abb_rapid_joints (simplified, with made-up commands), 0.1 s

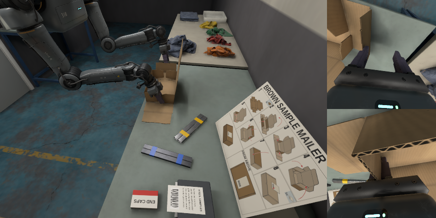R joints 7 -2 -20 89 22 -70 -3, 553 -127 801, 44 1 -90, -1 100 1, 6. L joints 12 -10 18 97 -3 -94 -12, 532 270 855, 25 -16 -96, -2 98 -17, 70. Torso joints 467. Base. Camera 653 -819 1394, -10 72 -69, 99 13 0
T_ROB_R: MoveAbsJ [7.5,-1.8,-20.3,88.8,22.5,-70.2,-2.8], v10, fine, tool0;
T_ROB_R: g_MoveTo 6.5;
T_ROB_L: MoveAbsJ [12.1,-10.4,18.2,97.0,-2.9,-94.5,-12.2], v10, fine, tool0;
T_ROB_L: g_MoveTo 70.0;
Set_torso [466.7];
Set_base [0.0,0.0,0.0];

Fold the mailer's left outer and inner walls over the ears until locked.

T_ROB_R: MoveAbsJ [6.3,-1.8,-20.5,88.0,22.4,-68.5,-2.6], v150, fine, tool0;
T_ROB_R: g_MoveTo 0.3;
T_ROB_L: MoveAbsJ [11.0,-10.4,12.1,100.1,-1.4,-96.8,-7.7], v300, fine, tool0;
T_ROB_L: g_MoveTo 70.3;
Set_torso [465.7];
Set_base [-0.1,0.0,0.0];
